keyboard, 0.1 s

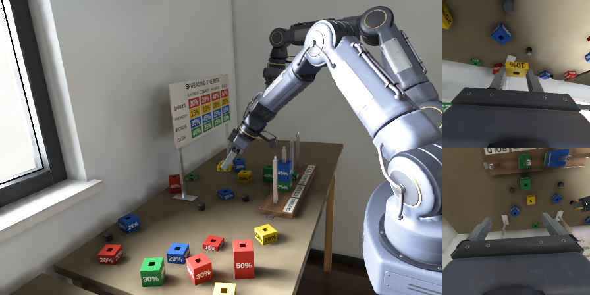R 187 169 1185, -15 99 8, -43 0 -90, 110. L -4 343 960, -57 82 13, -22 0 -98, 44. Base. Camera 493, -2 29 96, 100 6 0

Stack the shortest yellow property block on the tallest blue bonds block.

L> d21 r8 w5 e1 x11
